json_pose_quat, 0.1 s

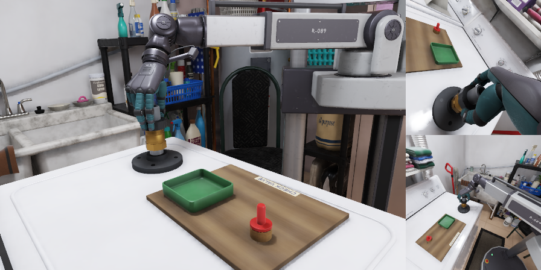R 440 -535 109, 0 -2 -100, 100 -10 0, 52, tips 15 14 122, 24 81 123, 6 81 123, -8 29 65, -17 31 57. Camera 1084 -270 287, -93 -21 -30, -21 98 -4
{"arm": {"position": [0.440, -0.535, 0.109], "rotation": [0.005, 0.740, 0.672, -0.006], "gripper": 0.052, "thumb": [0.015, 0.014, 0.122], "index": [0.024, 0.081, 0.123], "middle": [0.006, 0.081, 0.123], "ring": [-0.008, 0.029, 0.065], "little": [-0.017, 0.031, 0.057]}}

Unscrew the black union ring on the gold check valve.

{"arm": {"position": [0.440, -0.536, 0.110], "rotation": [0.003, 0.563, 0.826, -0.002], "gripper": 0.037, "thumb": [0.016, 0.031, 0.119], "index": [0.023, 0.071, 0.122], "middle": [0.006, 0.069, 0.120], "ring": [-0.008, 0.029, 0.064], "little": [-0.016, 0.031, 0.058]}}
